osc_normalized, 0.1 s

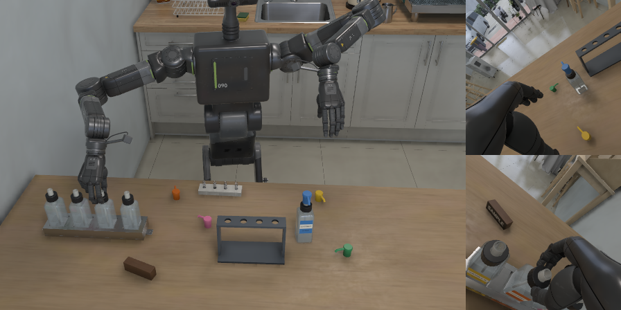R 514 -459 1025, -1 0 -100, 98 -19 -1, 29, tips 15 25 124, 24 70 125, 6 69 125, -9 40 60, -21 39 54. L 407 275 1187, 0 0 -100, -100 0 0, 96, tips 15 12 123, 21 -106 124, 4 -106 125, -13 -107 122, -28 -104 102. Base. Camera 1732 -91 2014, -82 4 -57, 6 100 -2

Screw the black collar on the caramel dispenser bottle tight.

[-0.001, -0.004, 0.000, 0.000, 0.000, -0.313, 0.70, 0.000, 0.000, 0.000, 0.000, 0.000, 0.000, 0.000, 0.000, 0.000, 0.000, 0.000, 0.000, 0.000, 0.000, 0.000, 0.000, 0.000, 0.000, 0.000, 0.000, 0.000, -1.00, 0.000, 0.000, 0.000, 0.000, 0.000, 0.000, 0.000, 0.000, 0.000, 0.000, 0.000, 0.000, 0.000, 0.000, 0.000, 0.000, 0.000, 0.000]
